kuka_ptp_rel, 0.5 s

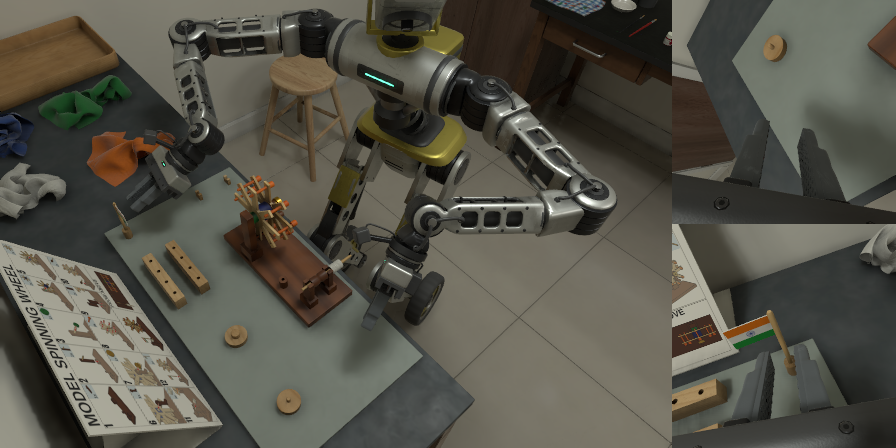R joints 87 53 -100 107 23 -74 -86, 588 -303 104, 80 -34 -50, -39 -92 0, 20. L joints 85 65 -84 115 55 -65 -15, 536 269 129, 68 -3 -73, -70 -31 -64, 28. Torso joints 306. Base. Camera 944 473 938, -52 -36 -77, -59 81 2

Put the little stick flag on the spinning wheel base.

R: PTP_REL {A1 -0.07, A2 -0.02, A3 -0.01, A4 -0.34, A5 -0.03, A6 0.31, A7 -0.07}
L: PTP_REL {A1 0.41, A2 -0.31, A3 0.55, A4 -0.05, A5 1.08, A6 -1.92, A7 -0.18}
